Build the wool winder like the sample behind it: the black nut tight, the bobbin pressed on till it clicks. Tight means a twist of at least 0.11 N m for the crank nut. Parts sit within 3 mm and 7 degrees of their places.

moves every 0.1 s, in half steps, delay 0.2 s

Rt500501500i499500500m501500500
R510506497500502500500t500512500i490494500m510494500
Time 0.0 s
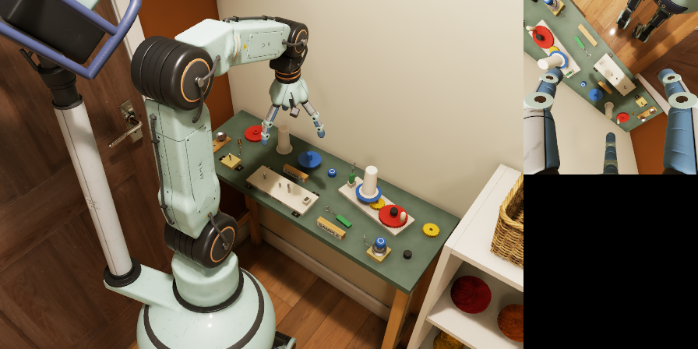C547 R501698475500600500408500539142t500418647i571541647m429541647e455608406

R525516491500506500500
R545528486500512500500t500510499i491495499m509495499
R560538479500516500500t500507499i491495499m509495499
R570544477500520500500t500506500i490494500m510494500
R575546475500524500500t500505500i490494500m510494500
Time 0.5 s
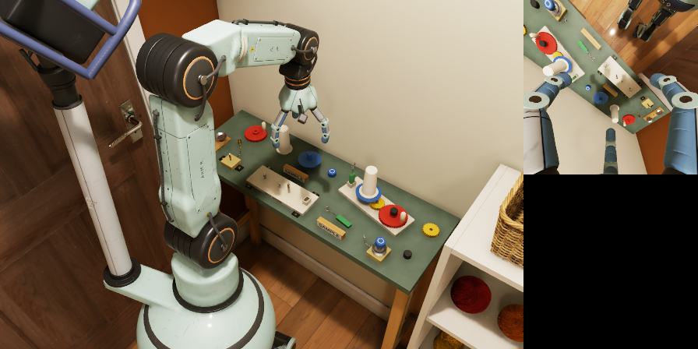C547 R510704472499600501411499546118t500433646i558533647m442533647e458609410

R578548473499526497500t500506500i489494500m511494500
R580548472499528497500t500507500i490494500m510494500
R580548474501528498500t500508500i490494500m510494500
R580548474501528498500t500509500i490494500m510494500
R580548474498530499500t500509500i490494500m510494500
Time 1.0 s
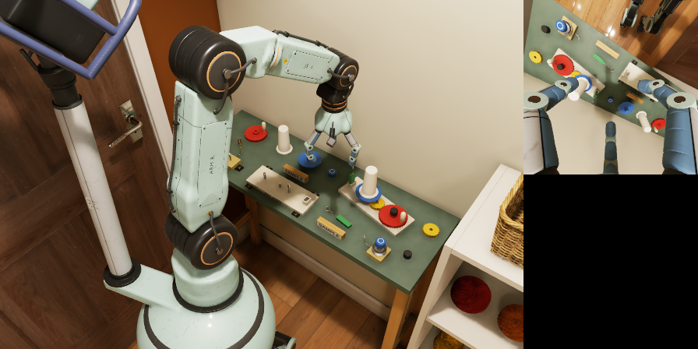C547 R531717465499600501426499567086t500443647i542524647m458524647e470612419

R579548476498530499500t500509500i496498500m504498500
R581548477499530497500t500511500i496498500m504498500
R581546477499528497500i499500500m501500500
R583546476501528498500t500511498i483490495m517490495
R583544478501528498500t500505500i499499500m501499500
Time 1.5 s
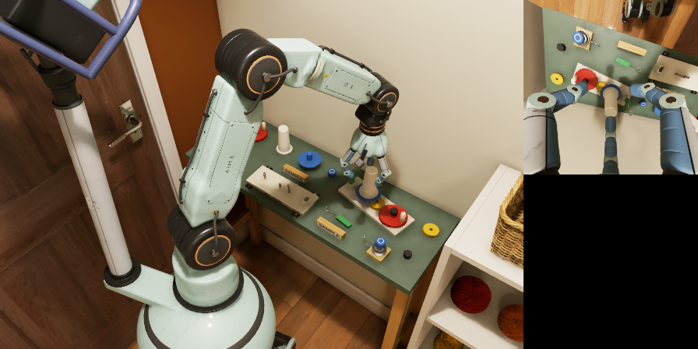C547 R553730458499600500447500585063t500458647i533519647m467519647e488620425

R583544478499528497500t500513497i486492495m514492495
R582546479499528497500t500499501i507504502m493504502
R581548481501526498500t500497501
R579550480501524498500
R577554482501524498500
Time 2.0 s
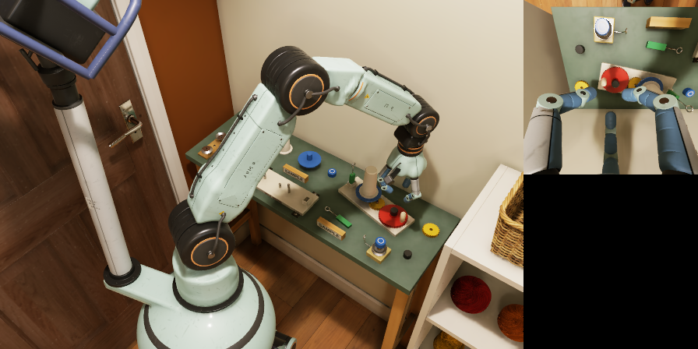C547 R576743452499600500471500596051t500465646i528516646m472516646e507633427

R571558484501522498500
R563564484501520498500
R550566488499518497500
R535560493499514497500
R519548497500510500500
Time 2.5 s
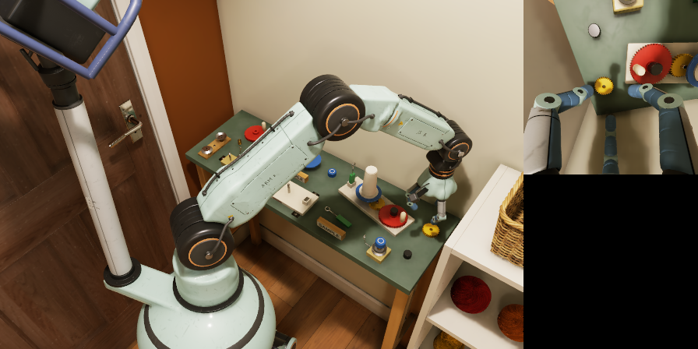C547 R594759448500600500491500600057t500463646i532518647m468518647e524651427

R507530499500506500500
hold
hold
R497502501
R500520500
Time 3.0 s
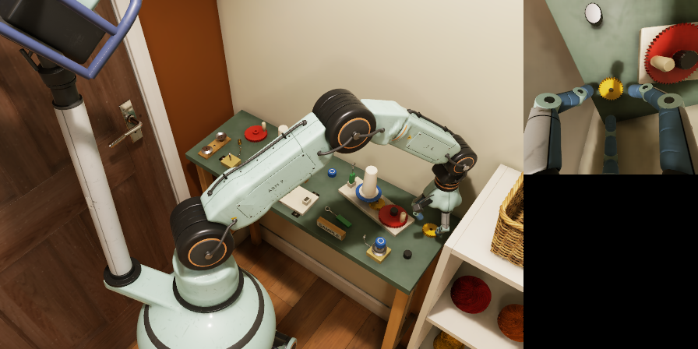C547 R597766447500600500496500600058t500463646i532518647m468518647e527656428

R501538498
R501540498
R501534498
R500526500
R498518499
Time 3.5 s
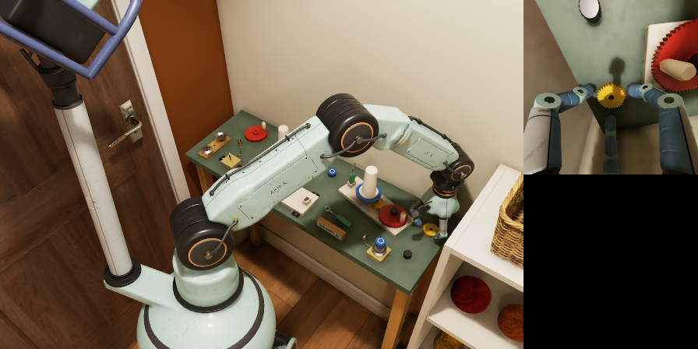C547 R597774447500600500496500600058t500463646i532518647m468518647e529661428

R498512499
hold
hold
Rt500511500i490495500m510495500
hold
Rt500512500i490495500m510495500
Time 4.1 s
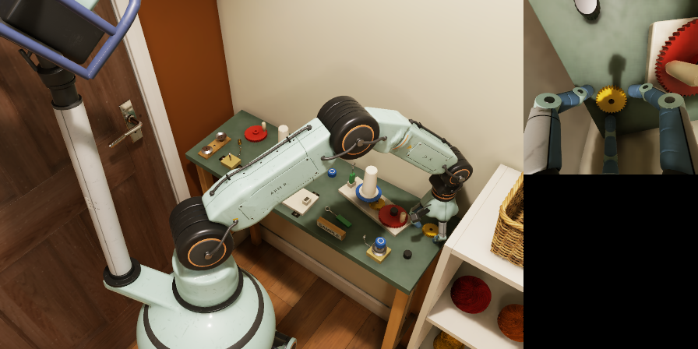C547 R597775447500600501496499600055t500466647i532518646m468518646e530661428

Rt500507500i490494500m510494500
R500512500500500500500t500501500i500500501m501500501
Rt500505497i494496497m506496497
Rt500512495i486493494m513493494
Rt500516493i481489491m519490491
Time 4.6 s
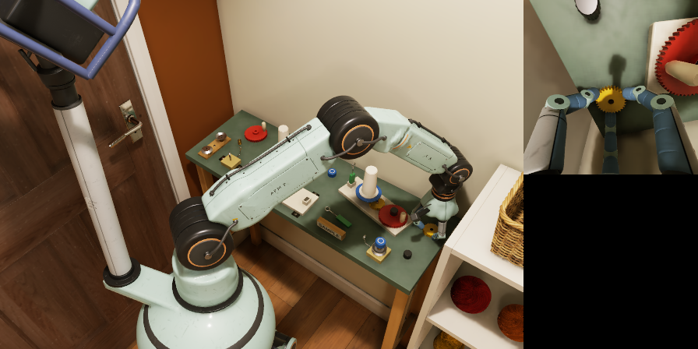C547 R597775447500600500496500600039t500473647i524514646m476513647e530661428

R498500499m518490492
R497478501500502500500m517490492
R497444501500504500500
R495416502500506500500
R485404505500508500500
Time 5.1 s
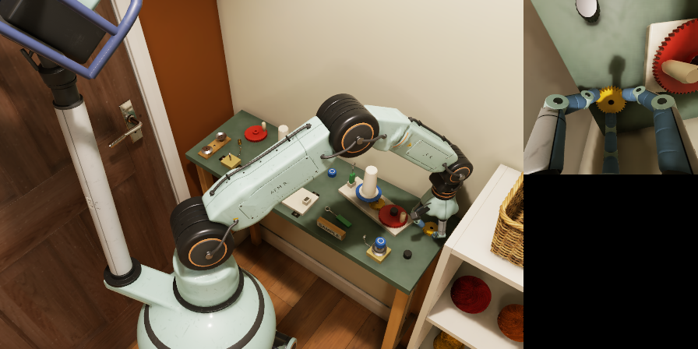C547 R597770447500600500498500600036t500474646i523514646m478513646e528658428

R475400509500508500500
R463406517499508502500
R447414524499510502500
R434430529499510502500
R421448535500510500500
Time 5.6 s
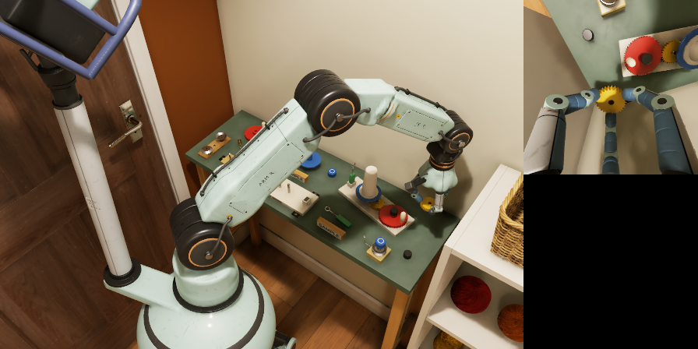C547 R588745451500600500506500600036t500474646i523514646m478513646e515640427

R411466537500510500500
R406482539499512502500
R405494541499512502500
R405500543499510502500
R403500542501510503500
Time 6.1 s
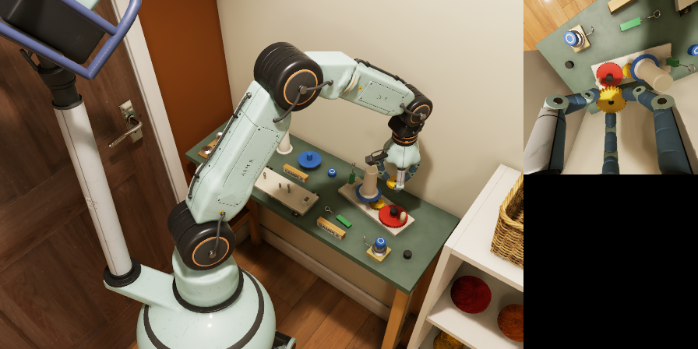C547 R564736461501600500516500599036t500474646i523514646m478513646e498627429

R404500541502512501500
R406500539500512500500
R405500541499512502500
R405500541501510503500
R403500542502510501500
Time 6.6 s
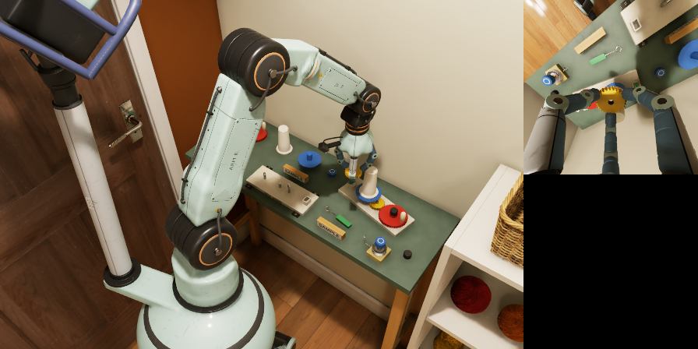C547 R538736472501600499527500596036t500474646i523514646m478513646e483620430

R403500542502510501500
R404502541501510503500
R406512539499510502500
R410522541499510502500
R415540539501510503500
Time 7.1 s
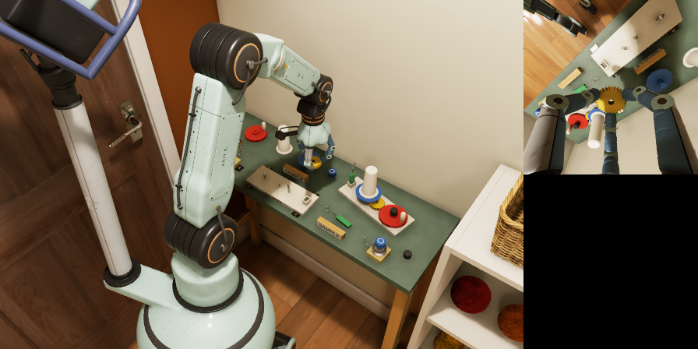C547 R511737483501600500536500593036t500474646i523514646m478513646e472617431

R426558533502510501500
R440576525502510501500
R458586518501508503500
R477582510501506503500
R490566504502504501500
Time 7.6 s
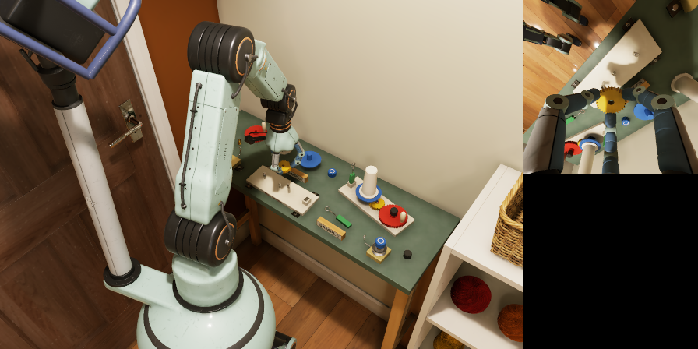C547 R493754491500600500544500590036t500474646i523514646m478513646e471623443

R497544503
R500520500500502500500
hold
hold
hold
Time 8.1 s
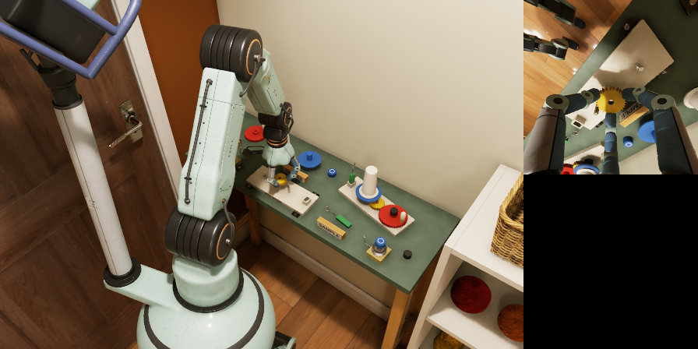C547 R491764492500600500547500588036t500474646i523514646m478513646e474628450

hold
R500502500
R498504499
R498506499
R500510500
R500512500
R500510500
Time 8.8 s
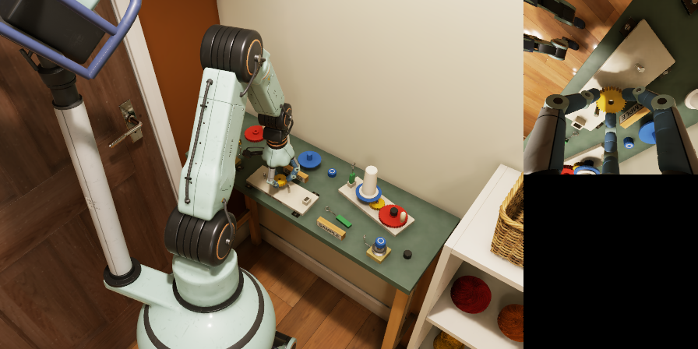C547 R491766492500600500547500588036t500474646i523514646m478513646e474629450

R500510500
R500512500
R500512500
R500500500
Rt500513495i483489492m502499500
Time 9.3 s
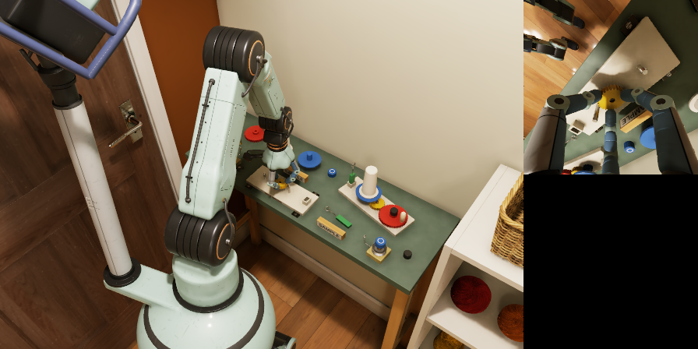C547 R491768492500600500547500588023t500478645i520513645m489506640e475630452

Rt500512496m502499500
hold
Rt500501500
hold
Rm501499500
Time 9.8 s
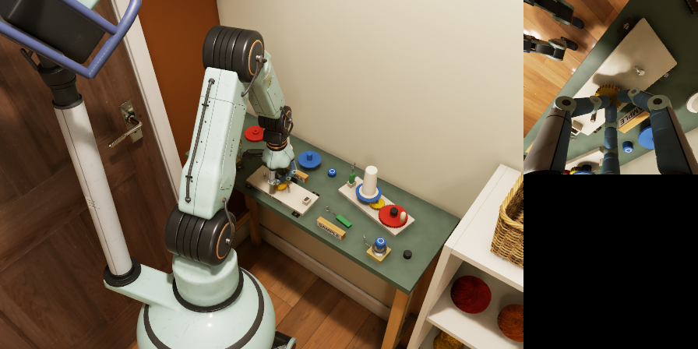C547 R491768493500600500547500588008t500490640i518509644m494504639e474630452

hold
R502502494
R502506494
R502510494
R502510494
R502510494
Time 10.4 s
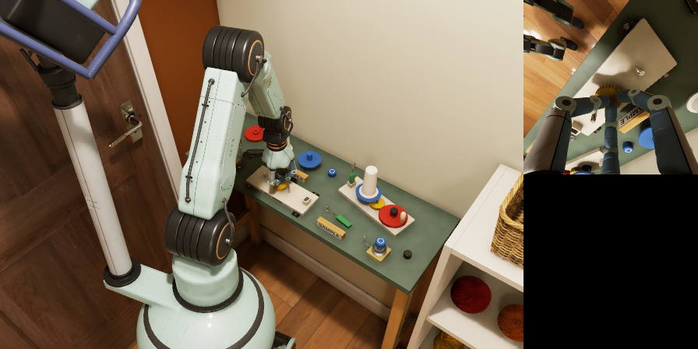C547 R491769493500600500547500588008t500490640i518509644m495503639e475630452

R502512494
R503512493
R503514493
R501518492m499500501
R500520494
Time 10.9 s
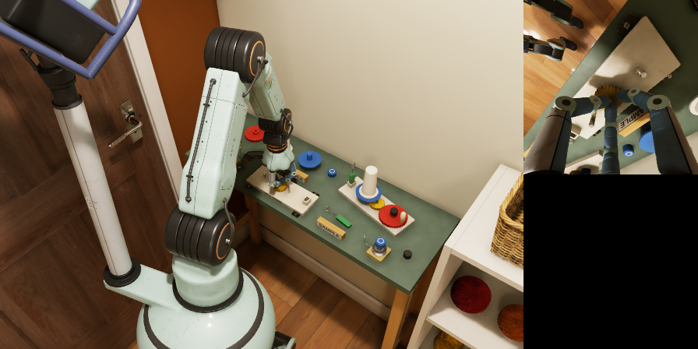C547 R491770493500600501547499588007t500490640i518508644m496503637e475631453

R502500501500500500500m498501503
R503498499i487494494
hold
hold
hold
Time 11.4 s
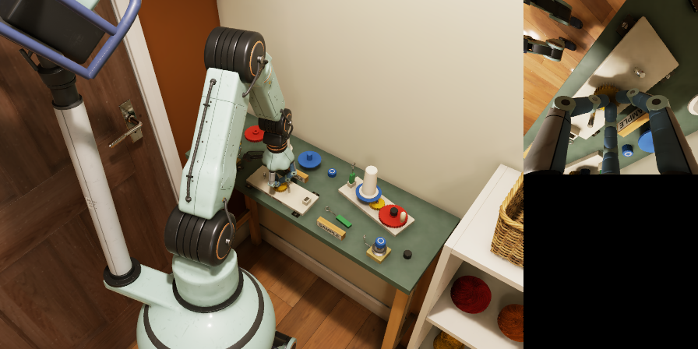C547 R491770493500600501547499588007t500488641i516508644m496502638e475631453

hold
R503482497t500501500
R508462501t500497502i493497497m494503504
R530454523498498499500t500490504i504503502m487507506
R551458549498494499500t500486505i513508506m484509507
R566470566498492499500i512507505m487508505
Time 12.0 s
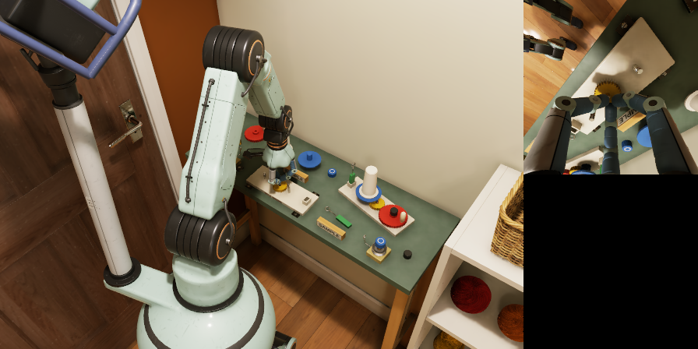C547 R492765494500600501547499589005t500487642i509505640m492504640e475629450

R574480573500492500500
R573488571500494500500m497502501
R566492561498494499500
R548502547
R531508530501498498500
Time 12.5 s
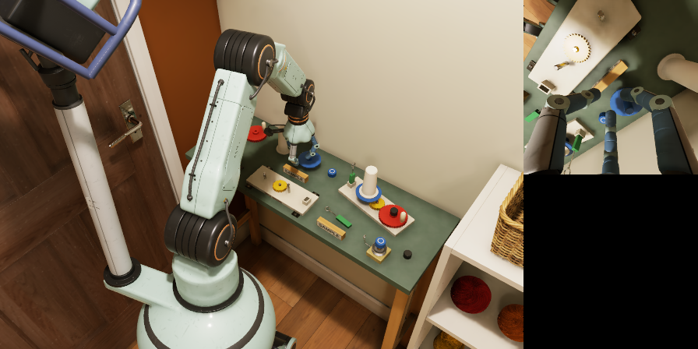C547 R510758512500600499541501591035t500474647i522512646m478513646e482637457

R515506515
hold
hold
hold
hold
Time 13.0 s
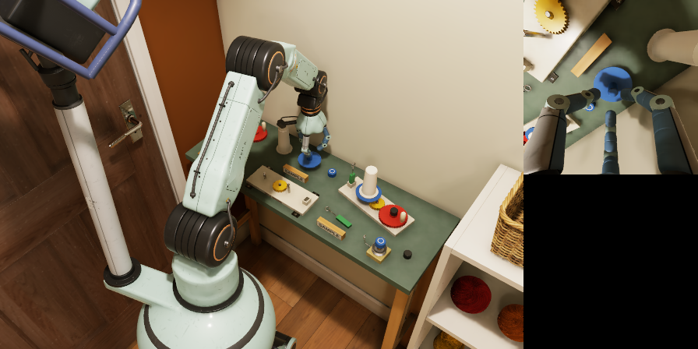C547 R516759517500600499539501592035t500474647i522512646m478513647e484641459

R497514501
R494528504
R495530502
R497526501
R500520500
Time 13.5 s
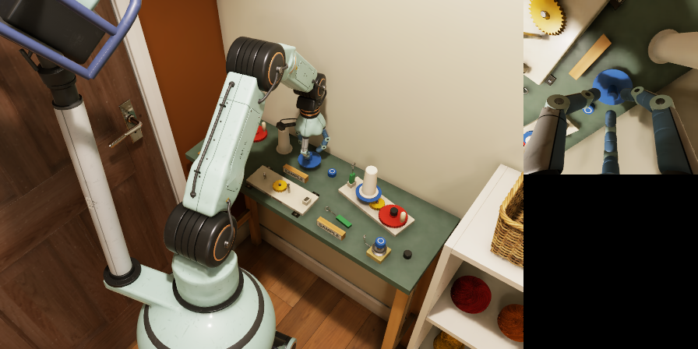C547 R516763518500600499539500592035t500474647i522512646m478513647e485643461

R502514501
R501508498
hold
R500500500
hold
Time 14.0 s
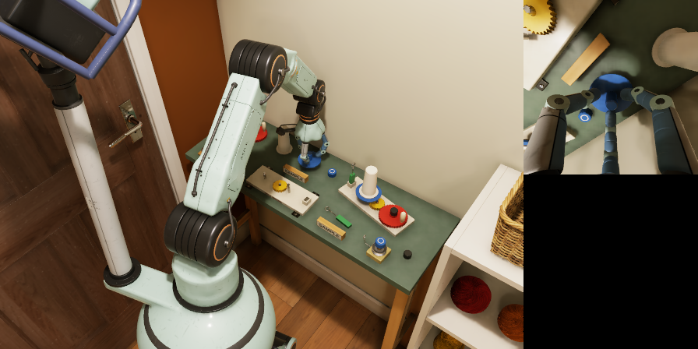C547 R515767518500600499539500592035t500474647i522512646m478513647e485645462

Rt500505500i497498501m504497500
hold
Rt500505500i496498500m504497500
Rt500505500i495497500m505498500
Rt500505500i495497500m505498500
Rt500505500i495498500m505498500
